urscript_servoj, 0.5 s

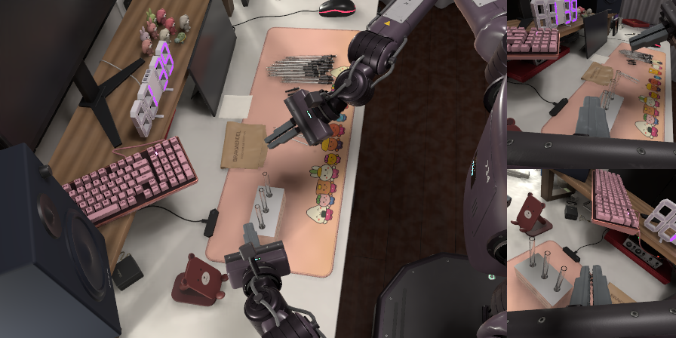R joints 98 69 -103 133 -28 -34 81, 529 -114 957, 79 38 -49, 59 -69 41, 4. L joints 97 68 -115 114 -5 17 -102, 536 92 935, 41 -85 -34, -90 -43 0, 0. Torso joints 620. Base. Camera 309 517 1837, 23 -52 -82, -97 -22 -13
servoj([1.7108, 1.1980, -1.8036, 2.3296, -0.4872, -0.5948, 1.4132]) # right
rq_move(247) # right
servoj([1.6846, 1.1948, -2.0023, 1.9850, -0.0815, 0.3003, -1.7887]) # left
rq_move(255) # left
set_torso([0.620])
set_base([0.000, 0.000, 0.0000])

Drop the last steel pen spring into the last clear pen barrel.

servoj([1.1302, 1.0966, -1.7632, 2.2739, 0.6011, -0.6189, 0.8903]) # right
rq_move(255) # right
servoj([1.6850, 1.1946, -2.0031, 1.9848, -0.0807, 0.3002, -1.7887]) # left
set_base([0.000, 0.000, -0.0001])
